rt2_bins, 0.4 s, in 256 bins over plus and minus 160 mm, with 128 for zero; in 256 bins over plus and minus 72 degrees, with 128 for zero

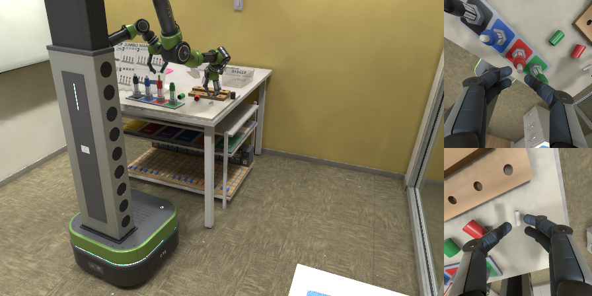R 543 -232 818, 0 0 -100, -23 -97 0, 20, tips 0 -19 146, 12 18 147, -12 18 147. L 398 20 952, 0 0 -100, 57 -82 0, 20, tips 0 19 145, 12 -18 147, -12 -18 147. Base. Camera -1124 -1146 1437, 80 40 -45, 46 -89 2

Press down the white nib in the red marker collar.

0 127 128 128 128 128 128 214 128 128 128 128 128 128 128 128 128 127 131 127 128 128 128 214 128 128 128 128 128 128 128 128 128 128 128 128
